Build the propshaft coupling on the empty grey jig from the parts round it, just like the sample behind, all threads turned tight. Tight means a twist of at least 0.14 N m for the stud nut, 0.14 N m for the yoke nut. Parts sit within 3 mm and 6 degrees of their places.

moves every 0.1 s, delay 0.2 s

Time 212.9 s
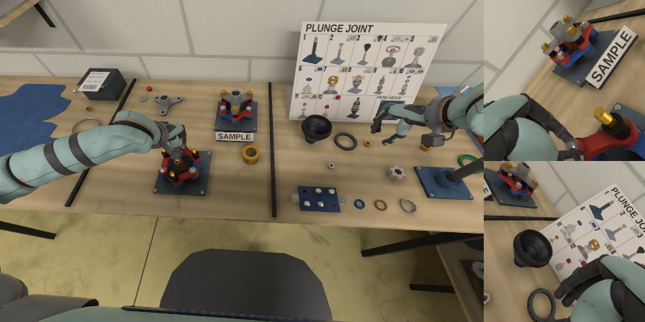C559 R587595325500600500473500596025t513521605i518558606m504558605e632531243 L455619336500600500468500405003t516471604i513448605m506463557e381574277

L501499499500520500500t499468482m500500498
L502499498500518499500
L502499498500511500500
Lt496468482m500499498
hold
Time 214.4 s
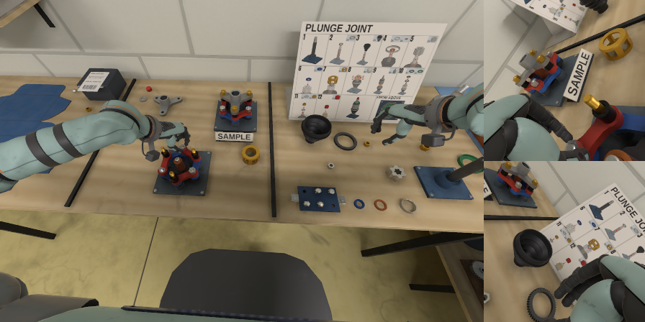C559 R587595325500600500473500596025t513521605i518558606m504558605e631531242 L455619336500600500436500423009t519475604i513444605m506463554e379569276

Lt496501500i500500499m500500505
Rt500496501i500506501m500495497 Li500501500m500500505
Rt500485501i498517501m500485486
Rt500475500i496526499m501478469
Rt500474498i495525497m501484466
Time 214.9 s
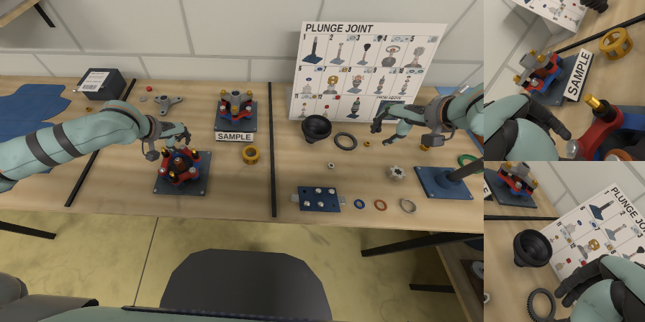C559 R587595325500600500473500596029t512516606i517564607m504552601e631531242 L455619336500600500437500423014t513479604i513442605m506464561e379569276

Rt500481497m501493475
Rm501500486
hold
Rm500500496
R498501499500499500500t500504501i500497501 L499496499
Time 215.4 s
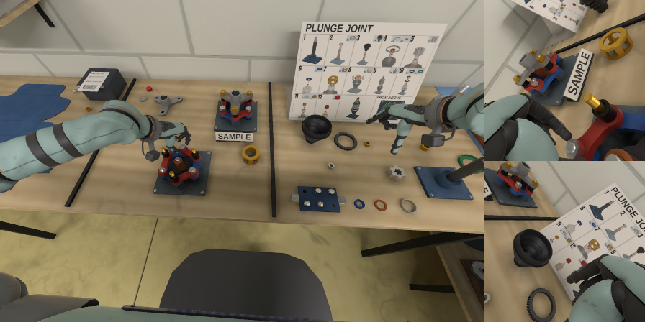C559 R587595325500600500473500596060t512490603i512589604m505537564e631531242 L455619336500600500437500423014t513479604i513442605m506464562e379569276

R492507499500494500500t500510501i500491501m500500499 L499487499m499500501
R484515499500489500500t500512501i500489501 L495477499500498500500
R477525499500484500500t500513500i500488500 L484470499500496500500
R473532499501482500500t500511500i500488500 L472466498500493500500
R475536499501483500500t500512500i500487500 L461468498500490500500
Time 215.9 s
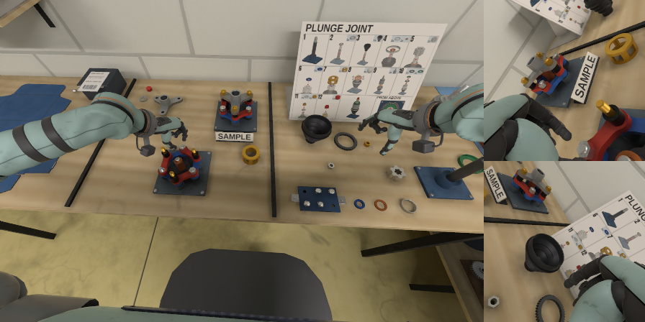C559 R580602325500600499458501591042t513502605i513577605m505536562e631536247 L451610336500600500439500421014t513479604i513442605m505464562e376563275

R480537499500486500500t500514500i500487500 L454473498500488499500
R487536499500491501500t500502500i500499500 L456479499500488499500
R493532499501495501500t501505500i501496500m500500499 L463483499500490500500
R498524499t500499500i500497500m499500500 L474488499500493501500
R500515499t500503500 L484493499500496501500
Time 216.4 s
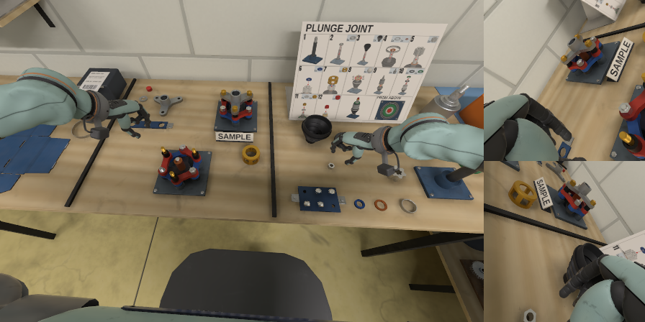C559 R571622325499600500439500579024t513514605i513565605m505537562e630549256 L430597336501600500456500410014t513479604i513442605m505464562e369543261

R500507499t500504500i500496500m500500501 L492496499500498500500
Rt500503500i500498500
Rt500501500i500499500
Rt500501500i500499500
Rt500506499i500495499m500500499
Rt500501500i500499500m500500499
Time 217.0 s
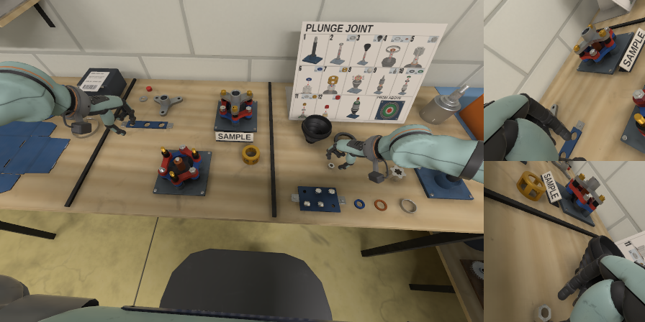C559 R571627325499600500439499579018t513518605i513560605m505536563e629552256 L425596336500600500460500409014t513479604i513442605m505464562e368540259

Rt500505499i500496499
Rt500499500i500501500m500500501 L501499498
Rm500500501
Ri500502501
L500498499
hold
R499503499500499499500
R498510500499497499500
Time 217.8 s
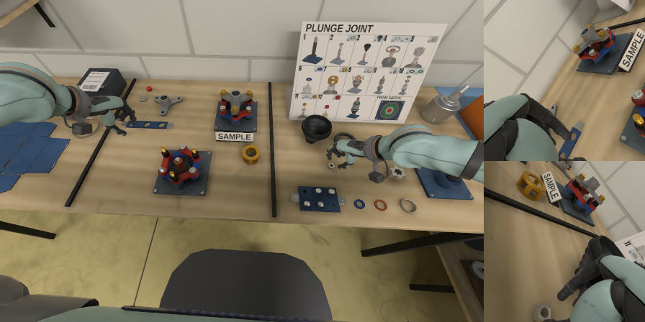C559 R571627325499600500439499579015t513520604i513559605m505536563e629552256 L425596336500600500460500409014t513479604i513442605m505464562e368540259

R499512500
R499511499500498500500
R500507499
hold
hold
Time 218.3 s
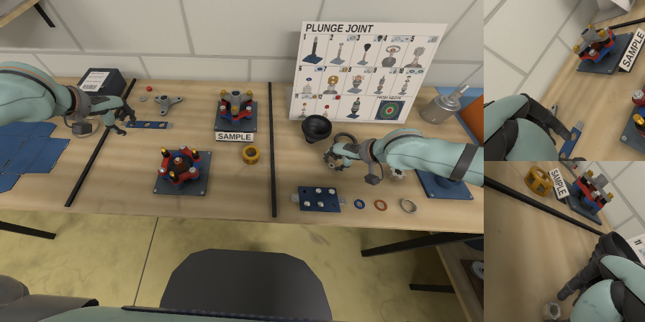C559 R571633325500600499436501577015t513520604i513559606m505536563e628556258 L425596336500600500460500409014t513479604i513442605m505464562e368540259

hold
Rt500501500i500498500
Rt500505500i500494500
hold
Ri500494500
Rt500504500i500494500
Ri500493500
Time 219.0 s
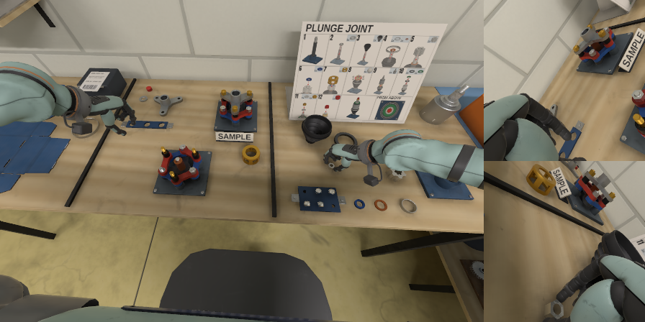C559 R571633326500600500436500577009t513524604i513555606m505536563e628556258 L425596336500600500460500409014t513479604i513442605m505464562e368540259

Rt500504500i501493499
Rt500502499i501495498m500500499
Rt500507498i501492497m500500498
Rm500500497
Rt500508498
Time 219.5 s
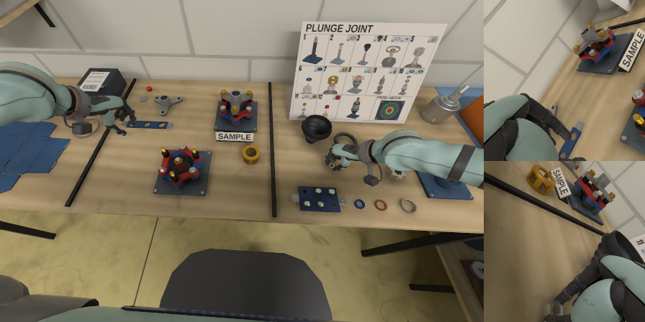C559 R571633326500600500436500577006t513525605i513551606m505536562e628556258 L425596336500600500460500409014t513479604i513442605m505464562e368540259

Rm500500497
hold
hold
R499491499m500500497
R497480498
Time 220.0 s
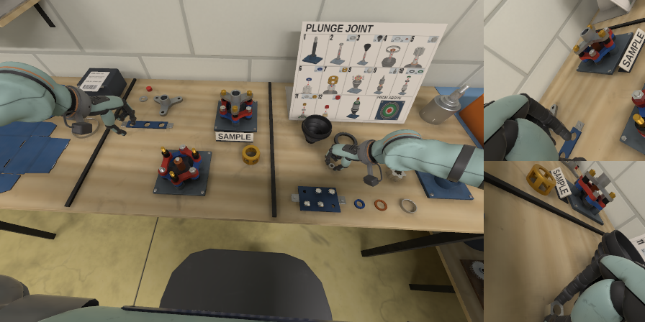C559 R571633325500600500436500577006t513525604i513550606m505537558e628556258 L425596336500600500460500409014t513479604i513442605m505464562e368540259

R485473498500498500500
R468470497500496500500t501508498m500500498
R453475496500493500500
R444484495500492500500
R439489495500492500500e477512536
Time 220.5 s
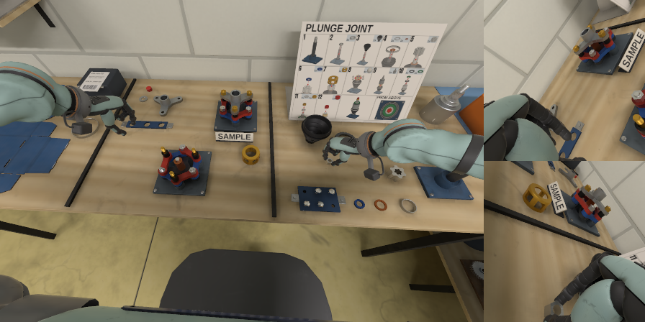C559 R561621325500600500433500574006t513525604i513550606m506537555e626553263 L425595336500600500460500409014t513479604i513442605m505464562e368540259

R439490495500491500500
R439490494500491501500
R439491494500491501500
R440491494500491500500
R440491494500492501500
